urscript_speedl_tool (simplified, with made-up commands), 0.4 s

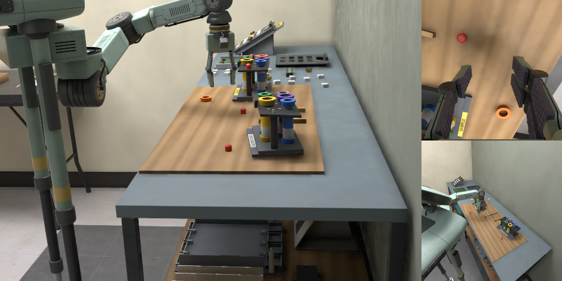R 17 386 1793, 0 100 0, -99 0 -14, 56. Base. Camera 502, -1 31 95, 100 5 0

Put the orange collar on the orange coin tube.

speedl(in_tool([-0.217, 0.044, 0.044, 0.00, 0.01, 0.08]), a=5)
rq_move(136)
set_base([0.000, 0.000, 0.000])
